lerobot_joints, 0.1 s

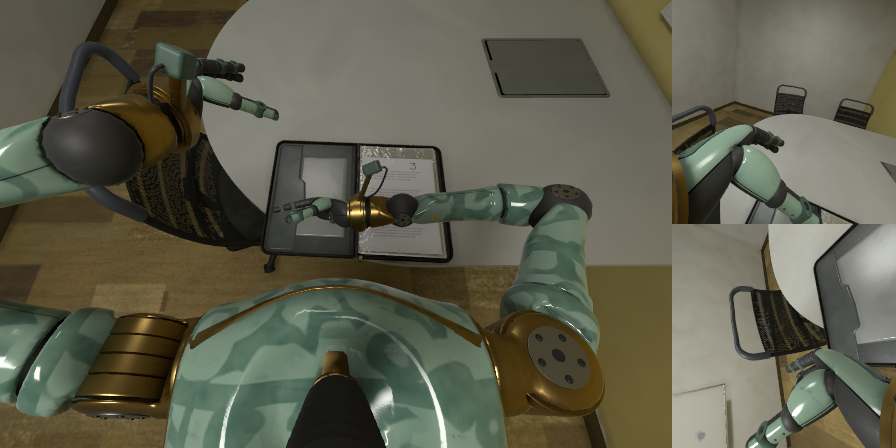R joints 76 39 75 123 96 -1 -66, 286 90 263, -33 90 29, 50 43 -76, 61, tips 13 -11 103, 13 89 104, 5 36 62. L joints 160 57 51 139 70 53 -33, 400 110 414, 45 -70 -56, -83 -56 4, 81, tips 13 10 103, 18 -89 104, 3 -89 105. Torso joints 704. Camera 112 1 668, 36 0 -93, 0 -100 0
{"right_j1.pos": 75.9, "right_j2.pos": 39.2, "right_j3.pos": 74.5, "right_j4.pos": 123.2, "right_j5.pos": 96.1, "right_j6.pos": -1.0, "right_j7.pos": -66.3, "right_grip.pos": 75, "right_thumb_x.pos": 12.7, "right_thumb_y.pos": -10.6, "right_thumb_z.pos": 103.2, "right_index_x.pos": 13.2, "right_index_y.pos": 88.8, "right_index_z.pos": 103.9, "right_middle_x.pos": 5.2, "right_middle_y.pos": 36.4, "right_middle_z.pos": 62.2, "left_j1.pos": 160.4, "left_j2.pos": 57.3, "left_j3.pos": 50.7, "left_j4.pos": 138.8, "left_j5.pos": 69.9, "left_j6.pos": 53.3, "left_j7.pos": -33.5, "left_grip.pos": 100, "left_thumb_x.pos": 12.7, "left_thumb_y.pos": 10.3, "left_thumb_z.pos": 103.3, "left_index_x.pos": 17.8, "left_index_y.pos": -89.0, "left_index_z.pos": 104.3, "left_middle_x.pos": 3.4, "left_middle_y.pos": -89.5, "left_middle_z.pos": 105.3, "t1.pos": 703.8}

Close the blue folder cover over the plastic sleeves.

{"right_j1.pos": 62.1, "right_j2.pos": 32.6, "right_j3.pos": 73.1, "right_j4.pos": 120.6, "right_j5.pos": 106.1, "right_j6.pos": -18.8, "right_j7.pos": -78.6, "right_grip.pos": 75, "right_thumb_x.pos": 12.6, "right_thumb_y.pos": -10.3, "right_thumb_z.pos": 103.3, "right_index_x.pos": 13.8, "right_index_y.pos": 89.0, "right_index_z.pos": 104.3, "right_middle_x.pos": 5.3, "right_middle_y.pos": 37.1, "right_middle_z.pos": 61.9, "left_j1.pos": 160.6, "left_j2.pos": 57.3, "left_j3.pos": 50.6, "left_j4.pos": 138.7, "left_j5.pos": 70.0, "left_j6.pos": 53.2, "left_j7.pos": -33.5, "left_grip.pos": 100, "left_thumb_x.pos": 12.7, "left_thumb_y.pos": 10.3, "left_thumb_z.pos": 103.3, "left_index_x.pos": 17.8, "left_index_y.pos": -89.0, "left_index_z.pos": 104.3, "left_middle_x.pos": 3.4, "left_middle_y.pos": -89.5, "left_middle_z.pos": 105.3, "t1.pos": 703.4}
